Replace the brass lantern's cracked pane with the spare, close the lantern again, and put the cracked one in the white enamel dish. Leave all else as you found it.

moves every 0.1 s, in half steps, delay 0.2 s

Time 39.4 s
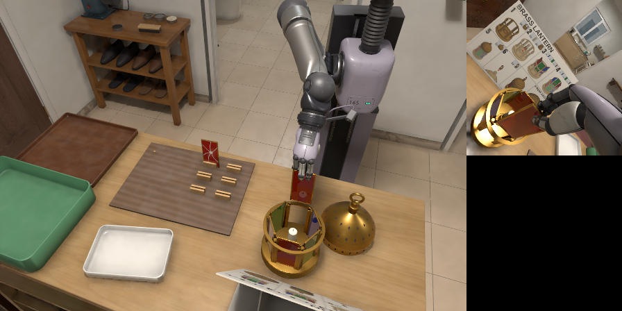C545 R540658390498600495465495406000t513534604i520546605m506546605r492536547e540604488

R503504500497500503500
R503512500496502504500
R504516502496502504500e518490502
R504516502494502503500
R504516502
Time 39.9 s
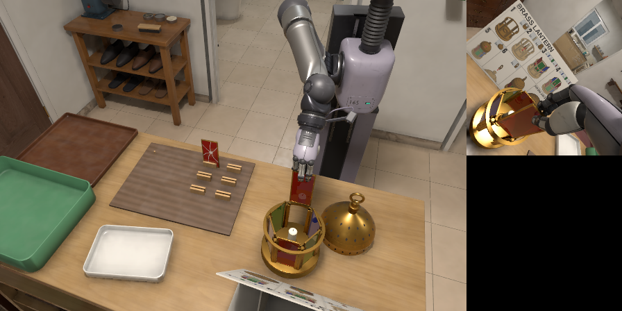C545 R539659390497600494465493407000t513534604i520546605m506546605r492536547e541604488

R503514500
R503514500
R503514500
R503510500
hold
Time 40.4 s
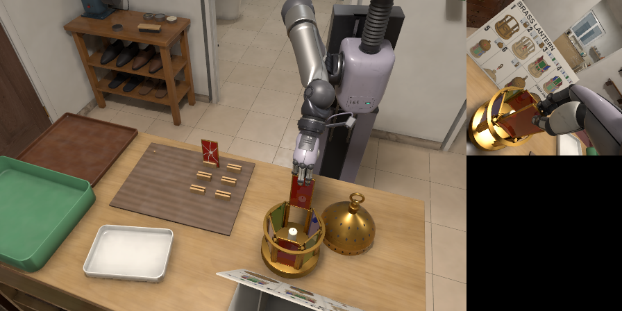C545 R540663390496600492464491407000t513534604i520546605m506546605r492536547e543603488

hold
hold
R501516501
R501534501
R503552503
R503558500
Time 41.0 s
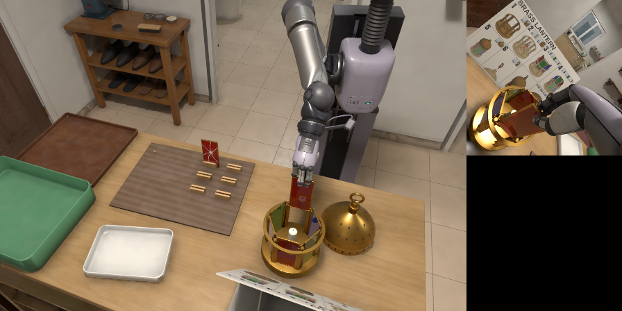C545 R540665390496600492464491407000t513534604i520546605m506546605r492536547e543603487

R504560502
R503560500e525504474
R504560502
R503558500
R501550501
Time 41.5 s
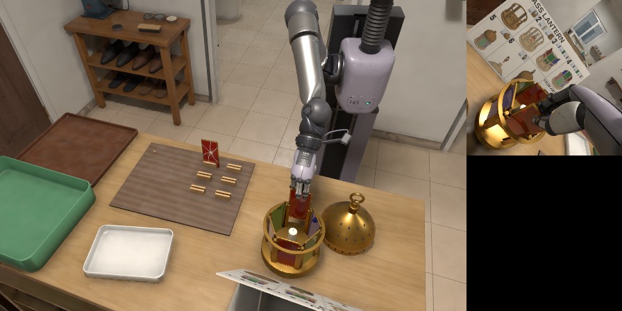C545 R540678390496600492464491407000t513534604i520546605m506546605r492536547e547604483

R501540501
R501530501
R501524501
R501514501
hold
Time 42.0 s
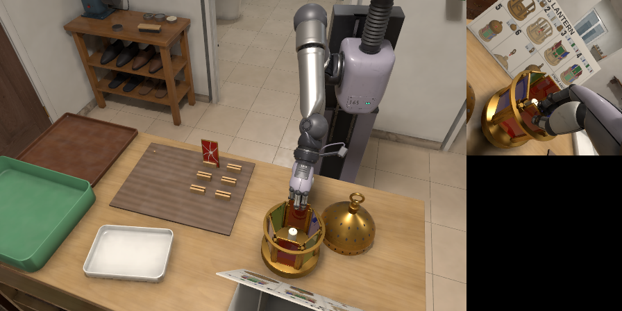C545 R540687390497600492464491407000t514534604i521546605m506546605r492536547e551605478

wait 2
R500502500
R500500500t501507498i499495499m499496498
Rt500502499i499498499m500499499
R501500501t500499500i500501500m500501500
R501500501t500498500i500502500m500502500
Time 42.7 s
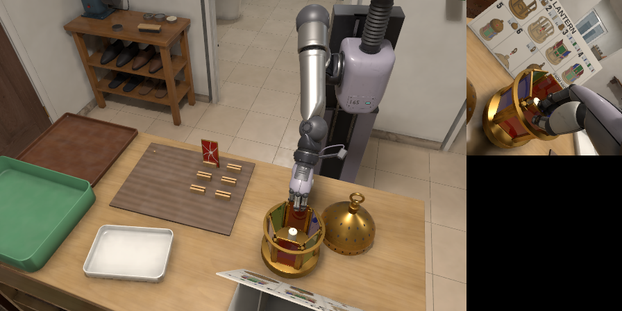C545 R540688390496600492464491407000t514534604i521546606m505546605r492536547e551606478

Rt500497500i500504500m500503500
Rt500496500i500504500m500504500
Rt500493500i500506500m500506500r500499504
R503498500r500498505
Rr500498506
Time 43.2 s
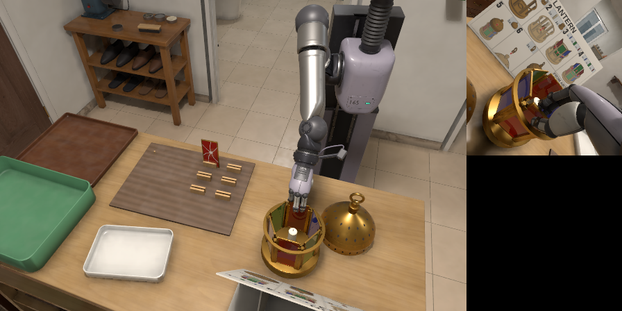C545 R540688390496600492464491407008t513530604i521550605m505550605r492536547e551606478

Rt499498500i499502500r500499504
Rr500500503
hold
hold
R501478501r500500501
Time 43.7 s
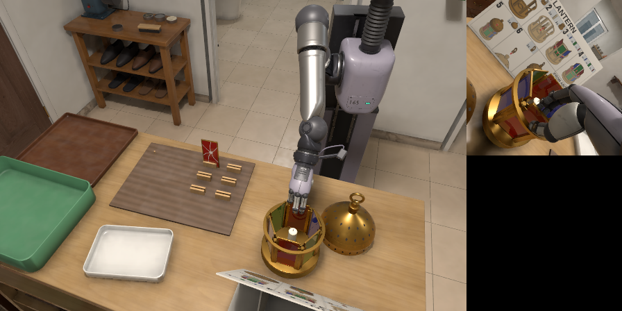C545 R540688390496600492464491407017t513525604i520555605m505554605r492534555e551606478

R504458502t500495500i500504500m500505500
R513436502t500488500i500511500m500512500e480488532
R528428504
R558436507500498500500
R586448508
R610462510499496501500e556478514
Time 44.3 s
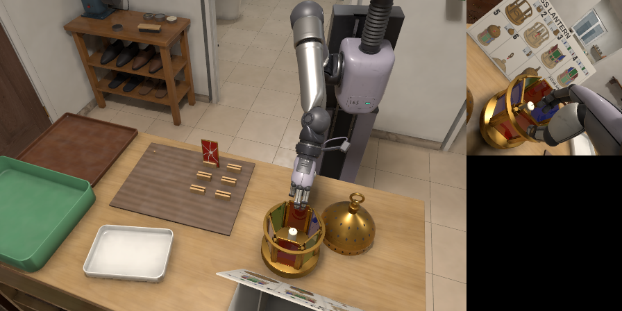C545 R542678390496600492464491407037t512515604i520565606m505565605r492534556e548603483

R621470510499496501500e569478510
R623478512497494500500e572482510
R617486512e566488507
R599492510499496499500e555494504
R575496507
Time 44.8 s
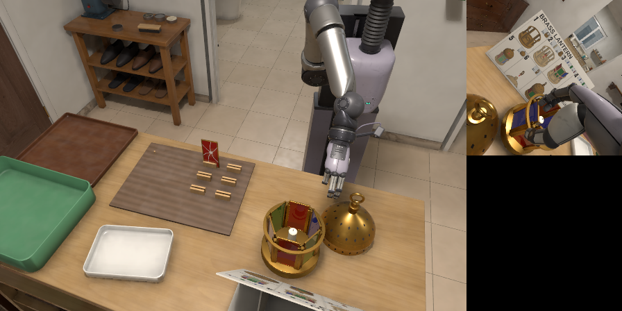C545 R565671392496599491467490406041t512513604i520566605m505566605r492534556e562599486

R545498505500498500500
hold
hold
hold
R499516499500502500500
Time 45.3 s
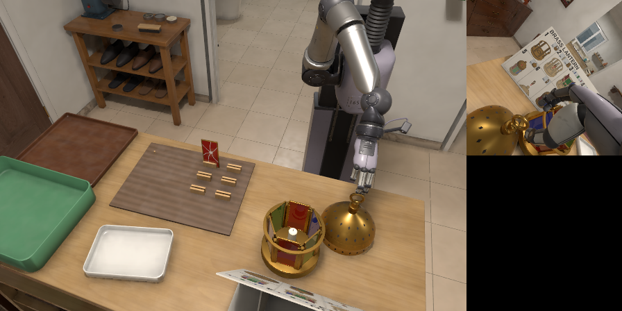C545 R577670393497599490468490406041t512513604i520566605m505566605r492534556e567599486

R497536497
R497562497500504500500
R497578497500504500500
R500582497e562522467
R501578499e561524468
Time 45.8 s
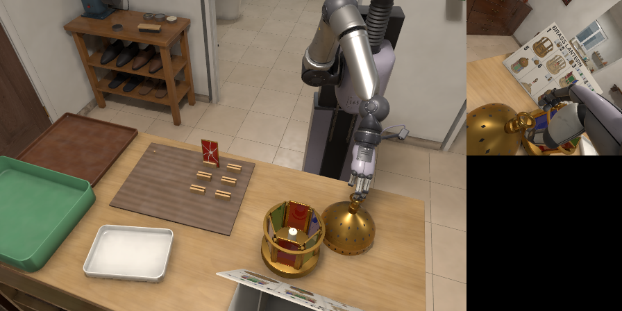C545 R576679392497599490467490406041t512513604i520566605m505566605r492534556e571600483

R503562500e549522474
R503548500e532518479
R503528500e519512488
Re510506493
hold
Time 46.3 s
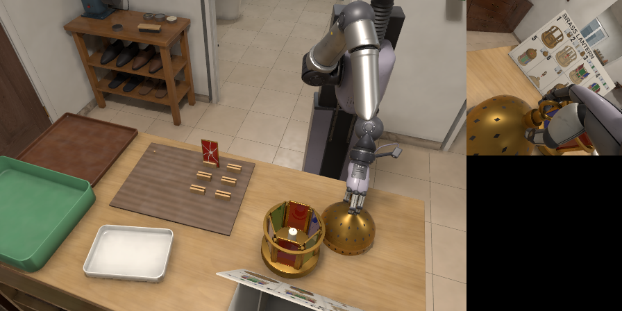C545 R576692392497599490466490407041t512513604i520566605m505566605r492534555e580605477

Rt500505500i500496500m500496500
Ri500495500m500495500
Rt500505500i500495500m500495500e493500498
Rt500504500i500494500m500495500
Rt500503500i500494500m500495500
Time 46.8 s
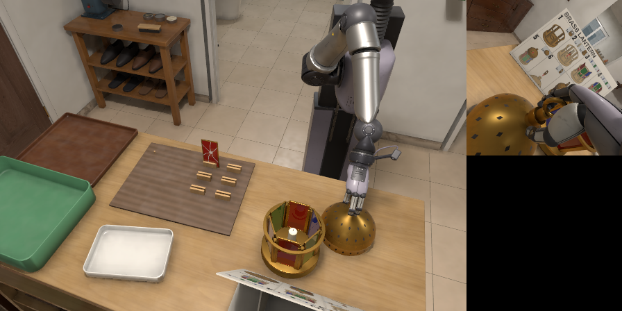C545 R576692392496599490466490406032t513517604i520561605m505562605r492534556e581605477

Rt500503500i500494500m500495500
Rt500503500m500495500
Rt500503500i500499499m500495500
Rt500499500m500497500
Rt501507499i499494499m500497499r500500499
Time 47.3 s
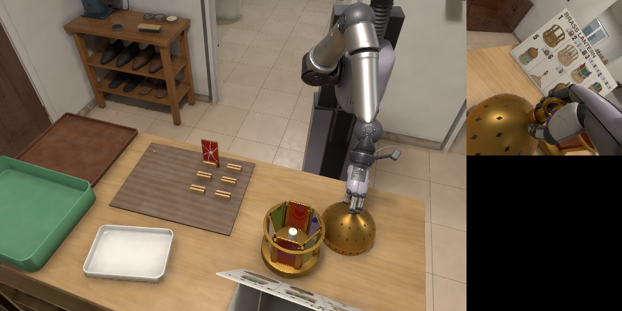C545 R576692392497599490466490407023t513520604i520557606m505555606r492534556e580605477

Rt501515496i499489498m500494497r500500497
Rt502521494i499487497m499491496
Rm499491496
Rt501515496i499490497m500493497r500500498
Rm500494498r500500498
Rr500500498
Rr500500498
hold
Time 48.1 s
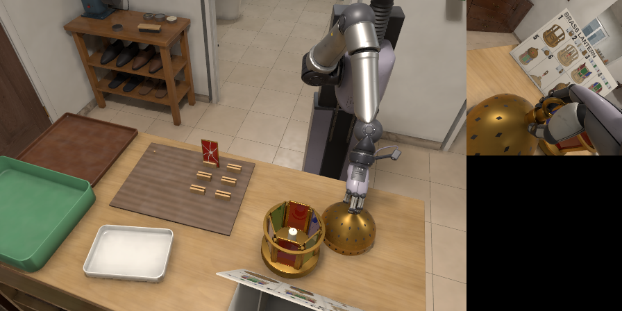C545 R576692392497599490466490406021t512521604i521555606m505554605r492534551e580605477

hold
R501484501t502515496r500500498
R501466501
R501434501
R501408501t502517495i497489497m500493497r500501498
R500382503t502519494m500492497
R500370503t502522493i497487496m500491496e432478541
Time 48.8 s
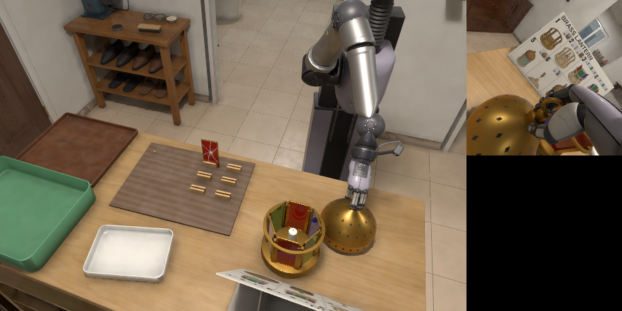C545 R576684392496599490466490406021t513521604i521555606m505554605r492534549e573602480

R497364500r500501499
R492368497
R472380490
R448400482
R419430471499500499500e446514495
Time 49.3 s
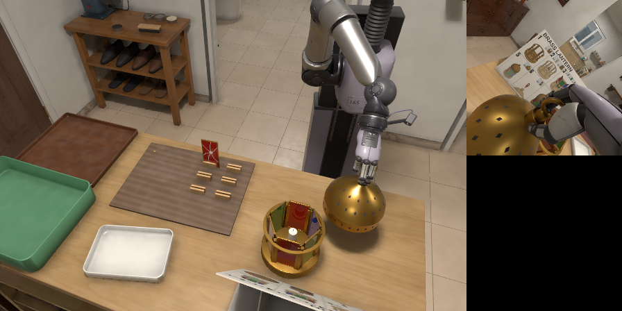C545 R575657391496599490466490407020t512521604i520555606m506554605r492536547e559599487

R398458463e443522485
R384480457499498499500e439530478
R379492454499498499500e436536472
R380498456499498499500e440540468
R386500459e446542468
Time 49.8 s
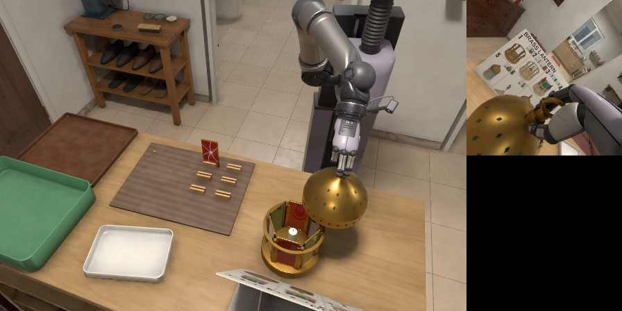C545 R554648383498599490467490406020t512521604i520555606m506554605r492536547e547604484

R406500467499500499500e459538473
R430498475
R461498487
R485496495
hold
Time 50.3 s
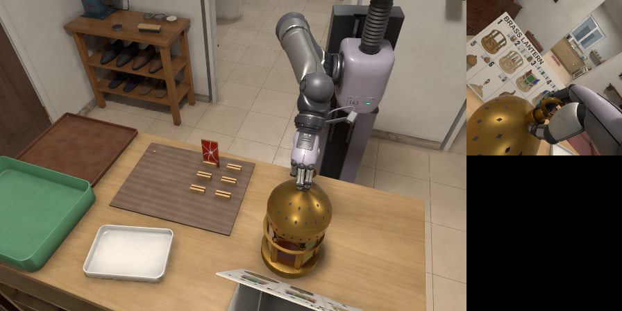C545 R534649376499599490467490406020t512521604i520555606m506554605r492536547e538611478

hold
hold
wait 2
R504494504
R506492503
hold
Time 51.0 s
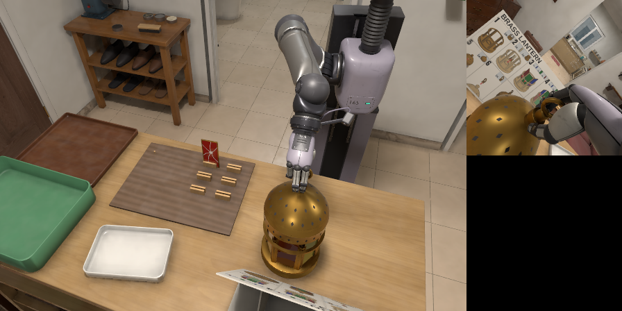C545 R534649376499599490467490406020t512521604i520555606m506554605r492536547e538611478

R506494503
hold
hold
hold
R501508504
R501520504
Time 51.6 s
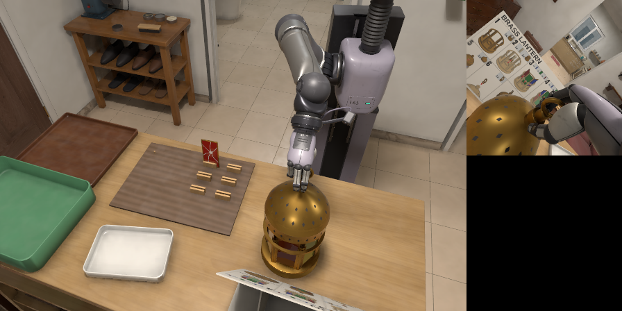C545 R534649376499599489467490406020t512521604i520555606m506554605r492536547e538611478

R501530504
R501532504
R503532503
R503530503
R501526501
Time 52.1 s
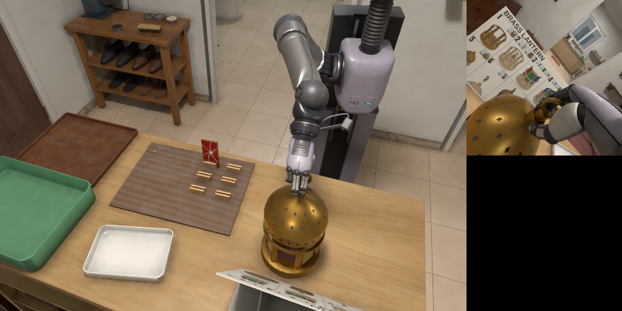C545 R534655377499599490467490406020t512521604i520555606m506554605r492536547e537612479

R501522501t503522492i499488496m499492497
R501520501
R503518503
R503514503
hold
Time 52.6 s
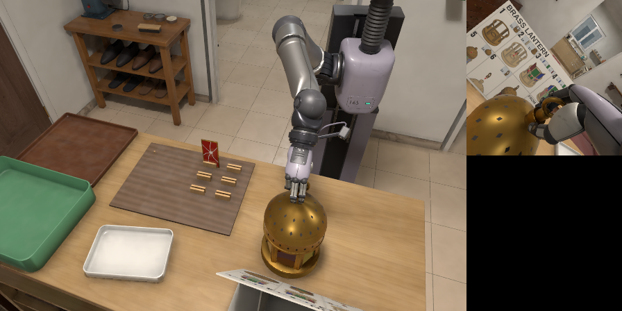C545 R534660376499599489467489406020t512522604i521555606m505554605r492536547e536612478

Rt503519494i498486496
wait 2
R503500503
R503490503
R503488503
R503490503
hold
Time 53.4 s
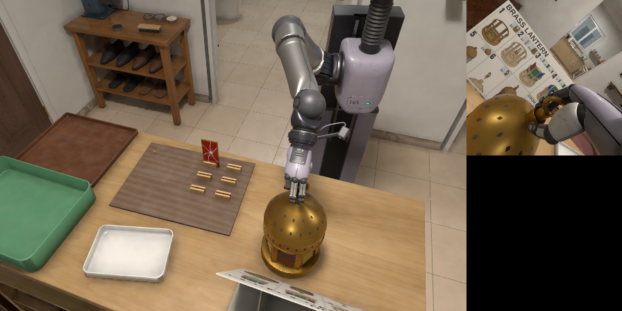C545 R534659376499599489467490406020t513522604i521556606m505554605r492536547e536612478

hold
R503494503
R501498504t502516496i498490497m500493498
Rt501505499i499497499m500498499
Rt500499500i500501500m500501500
Rt500498500i500502500m500502500
Rt500497500i500503500m500503500
R501500501t500496500i500504500m500504500
Rt500492500i499510499m500509500r500499504
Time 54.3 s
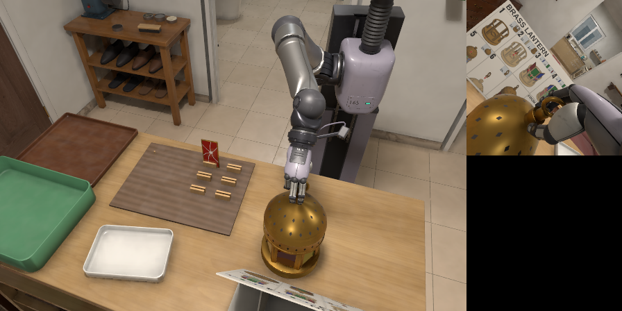C545 R533659377499599489467490406024t513520604i521558606m505556606r492536547e536612479

Rt500494500i499507499
Ri499504499r500500505
Rr500499505
R503494503t500497500i500502500m500504499e506496500
R500482503t500495500i500505500m500505499r500499503e506494503
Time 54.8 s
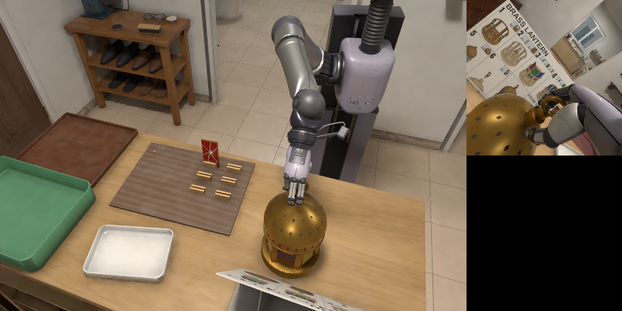C545 R533659377499599489467490406040t513513604i520566605m505565606r492535552e536613478

R497462503
R496436504
R496416504
R497404506
R498404504
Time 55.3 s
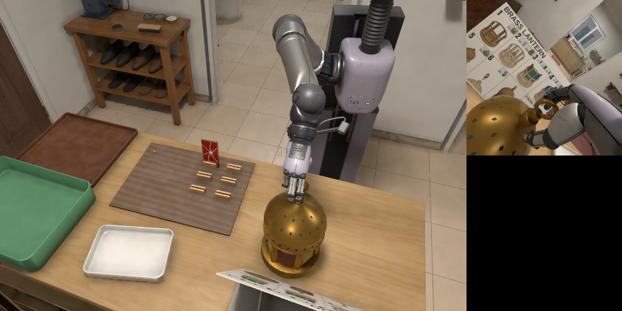C545 R532653377499599489467490406049t513509604i520571605m505570605r492534555e536612479

R500416503
R500436503
R500462503
R501482501
hold
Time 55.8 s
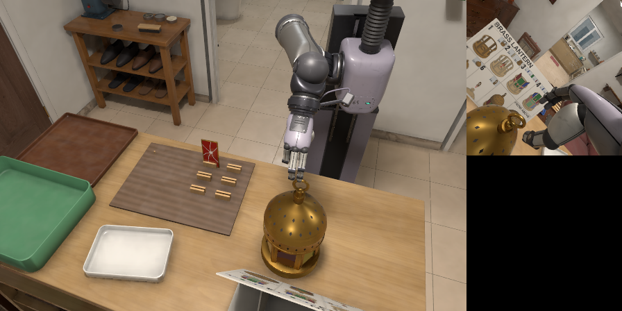C545 R532636377499599489467490406050t513508604i520571605m505570605r492534555e539611477

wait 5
R503498500
hold
hold
hold
R501498501 B500496504
B500484514
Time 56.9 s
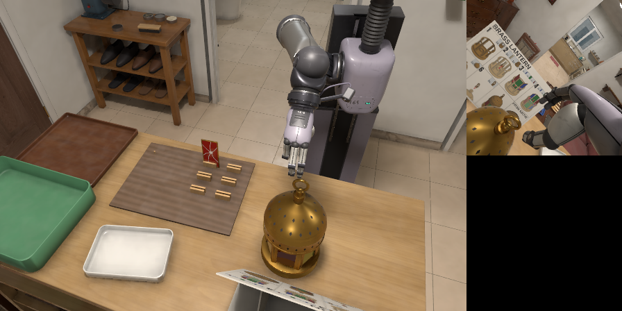C545 R532635377499599489467490406050t513508604i520571605m505570605r492534555e539612477

B501468528
B502454540
B502447546
B502447546
B501454540
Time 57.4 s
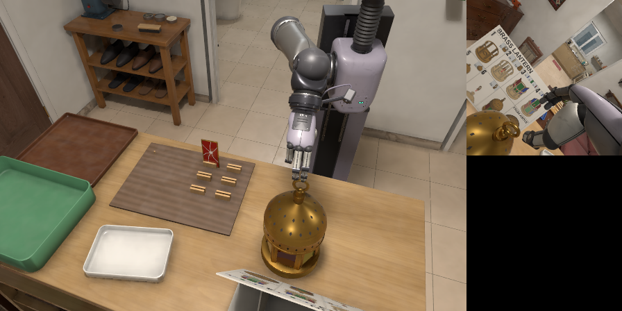C545 R531634373500599489475490404050t513508604i520571605m505570605r492534555e528612471

B501467529
B500484514
hold
hold
hold
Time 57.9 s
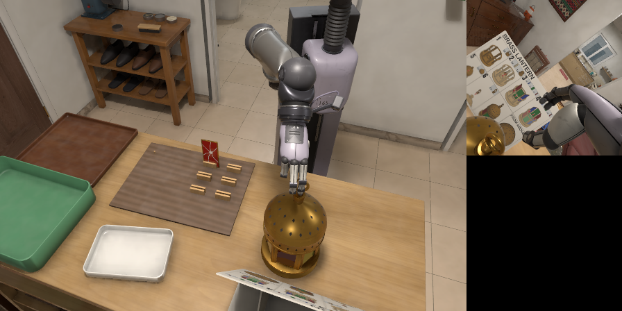C545 R529635366501599490485490402050t513508604i520571605m505570605r492534555e519611466

hold
hold
hold
hold
R492500521t500505500i500496500m500497500
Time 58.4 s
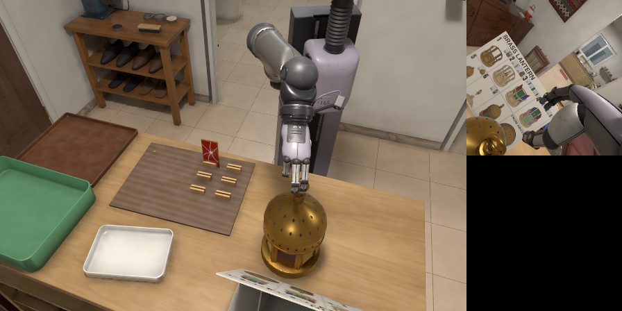C545 R529635367501599489485490402050t513508604i520571605m505570605r492534555e518612466

R475504544500502500500t500513500i500488500m500489500
R456508577502504499500t500513500i500487500m500488500
R445512600503506501500t500511500i500488500m500489500
R439524614503506501500t500504499i499498500m500498500e411496603
R438536616504506502500t502518495i498492498m500492498r500500498e394524599
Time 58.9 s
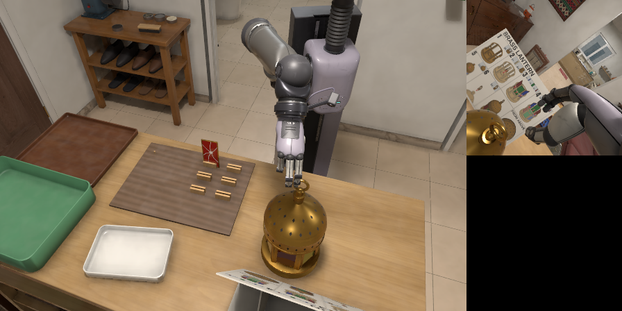C545 R525636374501599490484490402028t513519604i520560605m505560605r492534555e510608476

R439550614504504500500t500501500i499499500m500499500r499500500e375566583
R441558610504504500500t501514496i499491498m500492498r500500499e362614562
R442562607503504501500t499493502i501501501m500501501r500500501e366652546
R439562606504506502500t500507498i500496499m500495499r500500499e384674537
R439562606504506502500t499491502i501504501m500503501r500500501e411680534
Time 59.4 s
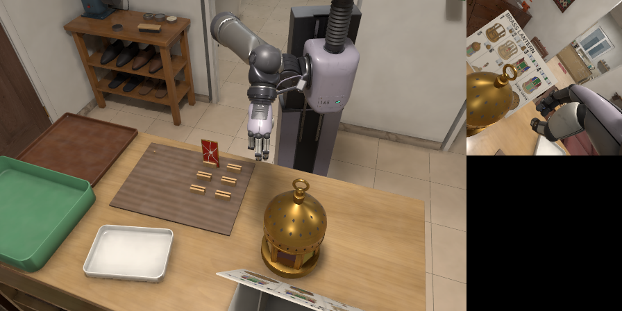C545 R512645398501600492481492402008t513532602i519552604m505553604r491534555e484623494

R440562608504506502500m500502501e437680535
R440564608504506500500e461676536
R437566607506508501500t500497501e480664543
R436568608t500499501e497648556
R436568608506508501500e508630573
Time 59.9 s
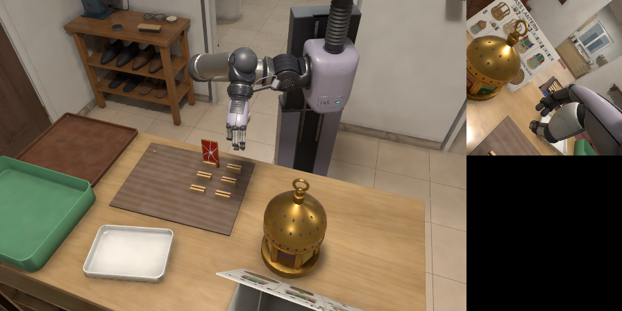C545 R499658421500600492477492403018t512524604i520555605m505555605r492534555e471661501

R435568611506508501500e519612592
R435566611e529594607
R436564608506506501500e538574618
R440562604506506501500e546556622
R451552587506506501500e544534609
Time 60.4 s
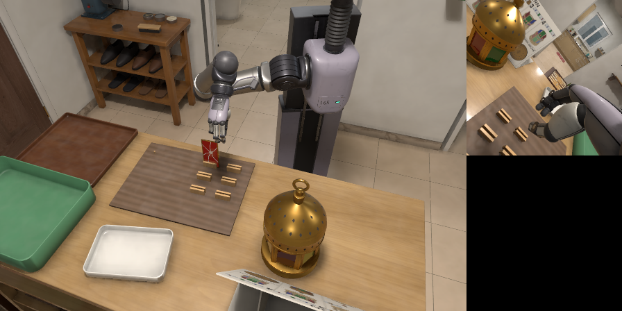C545 R486672443500600494473494404019t512524605i520555605m505555605r492534556e475685520

R464538567e538518587
R479522539e524506553
hold
hold
hold
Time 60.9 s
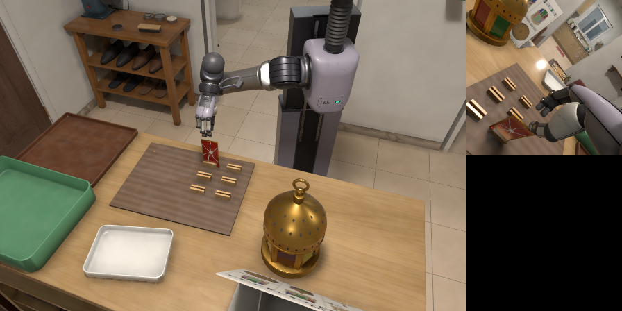C545 R477682459499600496470496405019t512524605i520555605m505555605r492534556e482690537

hold
hold
hold
R501500497
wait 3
R501514497501502502500
R501530497
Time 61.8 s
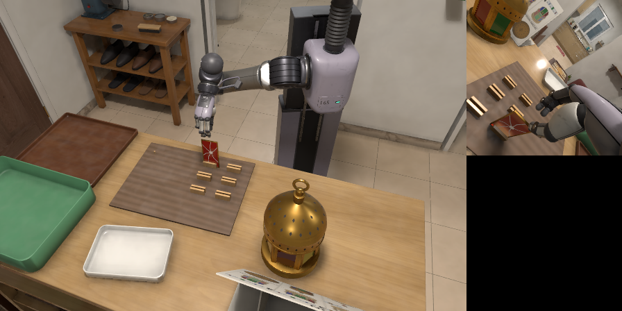C545 R477682459499600496470496405019t512524605i520555605m505555605r492534556e482690537

R502548499
R502554499
R503552501
R502540499
R503524498
